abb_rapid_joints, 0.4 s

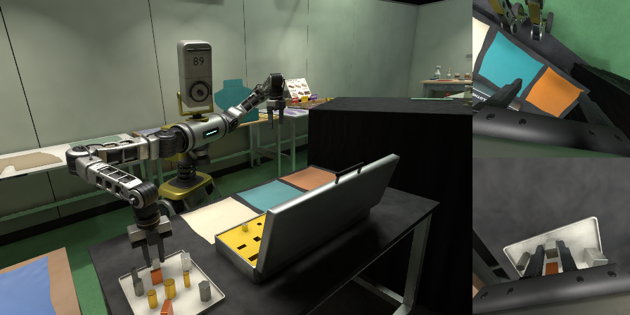R joints 77 106 -89 109 90 -78 31, 270 -521 37, 0 0 -100, 48 88 0, 29. L joints 154 67 -119 120 126 -105 52, 299 280 282, 0 0 -100, 0 100 0, 110. Torso joints 356. Base. Camera 855 -955 557, -52 80 -31, 85 53 -6
T_ROB_R: MoveAbsJ [77.1,106.4,-88.8,109.0,89.6,-78.1,31.4], vmax, fine, tool0;
T_ROB_R: g_MoveTo 28.5;
T_ROB_L: MoveAbsJ [153.9,66.5,-119.1,120.5,125.8,-104.7,52.3], vmax, fine, tool0;
T_ROB_L: g_MoveTo 110.0;
Set_torso [355.6];
Set_base [0.0,0.0,0.0];

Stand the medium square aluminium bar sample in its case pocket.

T_ROB_R: g_MoveTo 12.5;
